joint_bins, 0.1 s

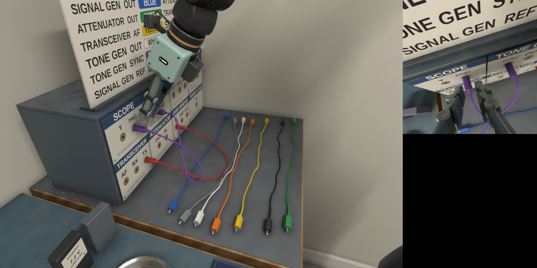R joints -30 30 -18 106 31 16 -26, 630 170 210, 51 14 -85, 27 -96 0, 22. Torso joints 442. Camera 235 477 440, 54 -67 -51, -79 -62 -3

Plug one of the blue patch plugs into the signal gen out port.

121 127 115 130 124 130 142 41 128
